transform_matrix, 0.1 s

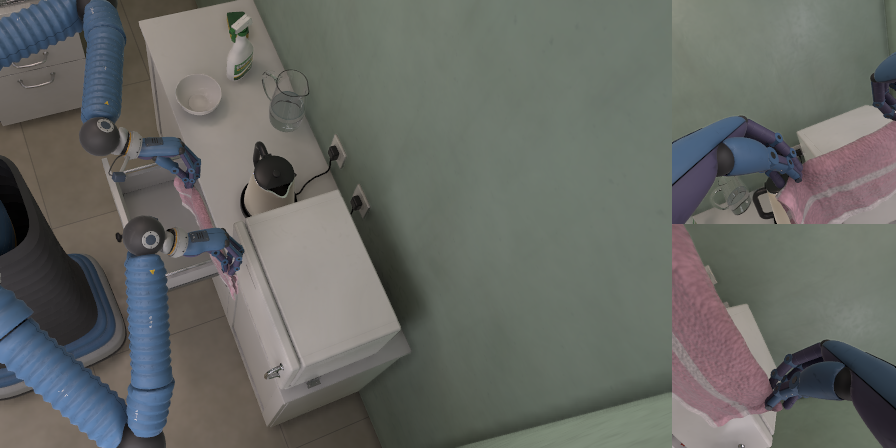R 552 -430 1265, 30 -44 -85, 94 1 33, 1, tips 14 31 144, 27 44 142, 7 48 143, -10 42 138. L 550 -198 1268, 33 -50 -80, -93 -1 -38, 0, tips 15 -35 144, 23 -41 141, 8 -48 143, -10 -38 135. Camera 307 -900 2775, 32 28 -91, 88 -45 17
right matrix: 0.139 0.945 0.298 0.552 0.898 0.007 -0.441 -0.430 -0.418 0.328 -0.847 1.265; gripper: 0.001; thumb: 0.014 0.031 0.144; index: 0.027 0.044 0.142; middle: 0.007 0.048 0.143; ring: -0.010 0.042 0.138
left matrix: -0.182 -0.927 0.329 0.550 -0.866 -0.007 -0.500 -0.198 0.465 -0.375 -0.802 1.268; gripper: 0.000; thumb: 0.015 -0.035 0.144; index: 0.023 -0.041 0.141; middle: 0.008 -0.048 0.143; ring: -0.010 -0.038 0.135

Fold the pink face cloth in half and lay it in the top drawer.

right matrix: 0.148 0.950 0.276 0.543 0.899 -0.013 -0.438 -0.391 -0.412 0.313 -0.856 1.227; gripper: 0.000; thumb: 0.017 0.068 0.137; index: 0.019 0.030 0.133; middle: 0.005 0.035 0.136
left matrix: -0.186 -0.930 0.318 0.546 -0.876 0.010 -0.483 -0.158 0.446 -0.369 -0.816 1.229; thumb: 0.018 -0.069 0.137; index: 0.018 -0.026 0.133; middle: 0.005 -0.034 0.136
